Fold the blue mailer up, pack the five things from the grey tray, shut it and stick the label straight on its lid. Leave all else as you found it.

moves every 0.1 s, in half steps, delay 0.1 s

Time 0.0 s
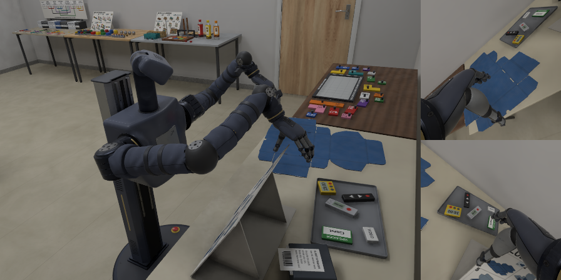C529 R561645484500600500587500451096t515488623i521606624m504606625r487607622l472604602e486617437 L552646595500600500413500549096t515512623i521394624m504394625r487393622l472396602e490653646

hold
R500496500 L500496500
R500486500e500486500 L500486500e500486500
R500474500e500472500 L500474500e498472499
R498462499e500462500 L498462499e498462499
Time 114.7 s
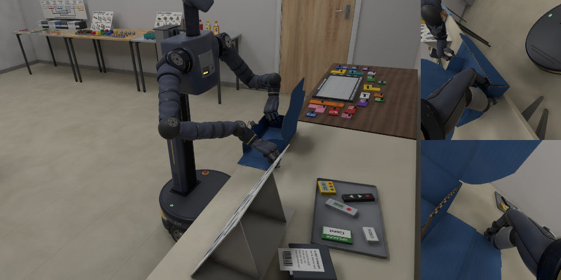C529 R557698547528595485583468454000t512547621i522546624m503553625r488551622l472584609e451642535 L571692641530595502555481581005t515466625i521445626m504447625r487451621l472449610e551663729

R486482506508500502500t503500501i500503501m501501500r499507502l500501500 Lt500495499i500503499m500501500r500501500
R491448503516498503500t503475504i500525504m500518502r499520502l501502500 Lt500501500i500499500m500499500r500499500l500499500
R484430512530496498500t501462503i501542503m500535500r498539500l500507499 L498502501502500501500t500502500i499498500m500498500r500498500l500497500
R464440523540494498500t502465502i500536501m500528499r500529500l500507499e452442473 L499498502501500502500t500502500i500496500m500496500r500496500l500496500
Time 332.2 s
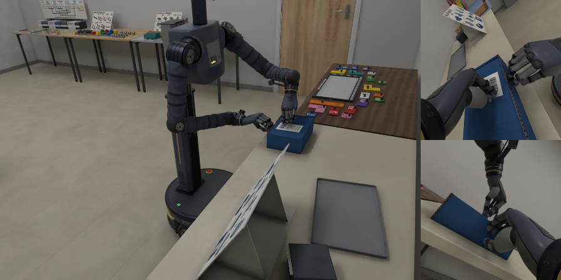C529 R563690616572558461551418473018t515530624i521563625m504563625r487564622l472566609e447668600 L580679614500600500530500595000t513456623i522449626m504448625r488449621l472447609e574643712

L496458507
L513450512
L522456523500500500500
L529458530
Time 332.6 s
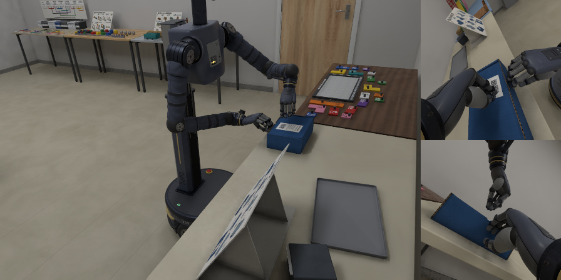C529 R563690616572558461551418473018t515530624i521563625m504563625r487564622l472566609e447668600 L581670616500600500530500595000t513456623i522449626m504448625r488449621l472447609e576641713

L527464529
L516476517
L505492506
hold
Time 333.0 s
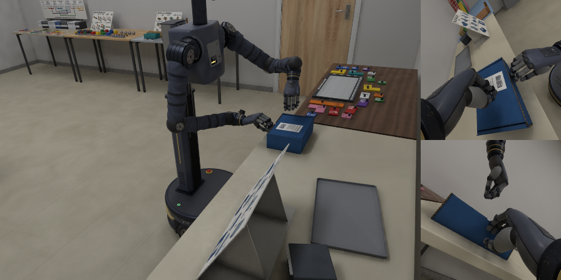C529 R563690616572558461551418473018t515530624i521563625m504563625r487564622l472566609e447668600 L585664621500600500530500595000t513456623i522449626m504448625r488449621l472447609e578637717

hold
R464494502500496500500t500495500i500505500m500505500r500505500l500505500 L519490533498494499500t501499499l500499500
R430488498500492500500t500487500i500513500m500513500r501510500l500513500 L539478566496486501500t501507501i500493502m500494501r499493501l499493501
R422478475501488502500t500485500i500515500m500514500r500515500 L543472580494482500500t500521501i502481501m500483501r499482501l498482502
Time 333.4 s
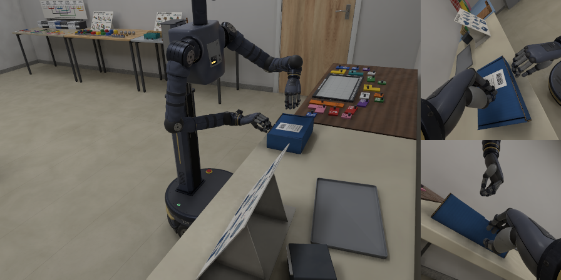C529 R558689616573558463552418474023t515528624i521566625m504566625r487566622l472569609e445667599 L589663626500600499527501596000t513457623i522449626m504448625r488449621l472447609e578637720

R432472448501486502500m500511500r500511500l501509500 L542472577494484500500t501526501i502477501m500479501r500478501l498476501
R438470435501486502500l500505500 L544474576495484503500t500523500i499478499m500480500r501479499l501482499
R439470434501484504500 L547476575495484503500i498486498m500487499
R438468435501484504500 L544474576496484501500t500506500l502494499
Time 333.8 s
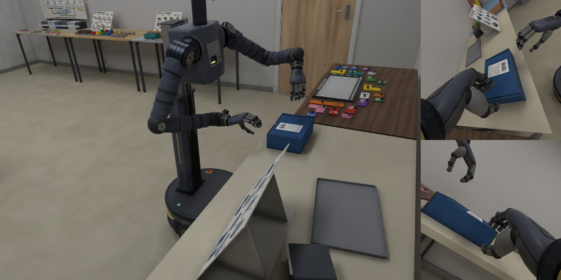C529 R543683606575560471556420479049t515515624i521579625m504579625r487579622l472581609e429659583 L598657642499600494514506599044t514483624i523424627m504425626r487424622l471423610e576632737

R443470441501486502500 L539474572496484501500i499498499
R465482462502492501500 L524484545498490501500t501500500r500499500
L510496516i499501500
hold
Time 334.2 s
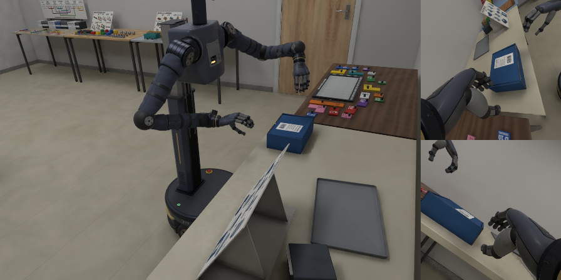C529 R533678596576562479559421483050t515515624i521579625m504580625r487579622l472581609e419644565 L605652655500600491505509599052t514487624i521420625m504420625r488421621l472418610e573627749

Li500501500
hold
hold
hold
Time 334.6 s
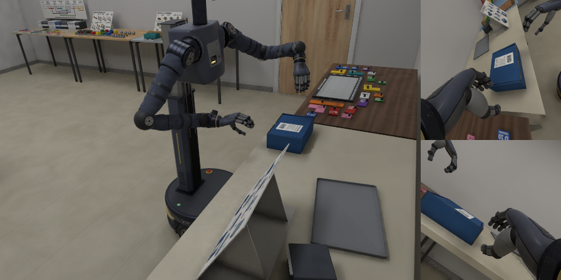C529 R533678596576562478559421483050t515515624i521579625m504580625r487579622l472581609e419644565 L605652655500600491505509599051t515486624i521421626m504420625r488420621l472418610e573627749

hold
hold
hold
hold
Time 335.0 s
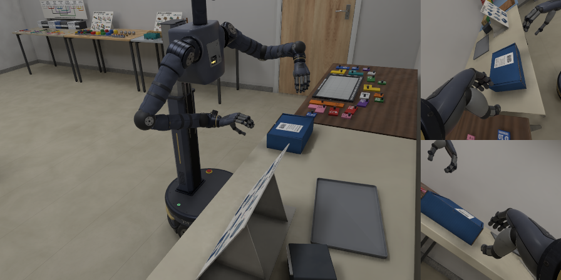C529 R533678596576562478559421483050t515515624i521579625m504580625r487579622l472581609e419645565 L605652655499600491505509599051t515486624i521421626m504420625r488420621l472418610e573627749

hold
hold
hold
hold
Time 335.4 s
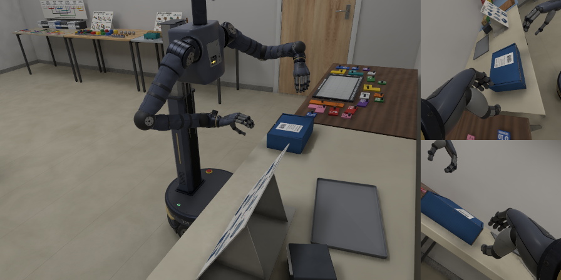C529 R533678596576562478559421483050t515515624i521579625m504580625r487579622l472581609e419645565 L605652655500600491505509599051t515486624i521421626m504420625r488420621l472418610e573627749

done
